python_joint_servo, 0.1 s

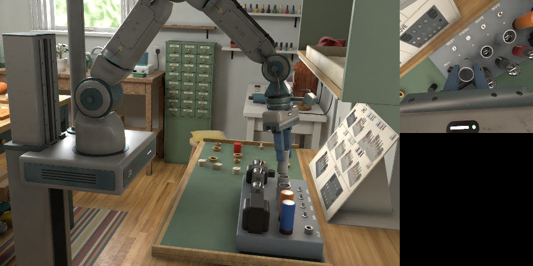R joints -1 29 -10 103 2 39 20, 593 -77 153, 16 -8 -98, -48 -88 0, 26. Torso joints 568. Base. Camera 545 -1118 496, -16 95 -28, 98 17 4
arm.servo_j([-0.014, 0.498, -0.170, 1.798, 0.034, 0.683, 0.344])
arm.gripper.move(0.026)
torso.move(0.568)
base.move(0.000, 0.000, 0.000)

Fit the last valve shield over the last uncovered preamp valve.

arm.servo_j([-0.011, 0.522, -0.167, 1.809, 0.038, 0.649, 0.343])
arm.gripper.move(0.016)
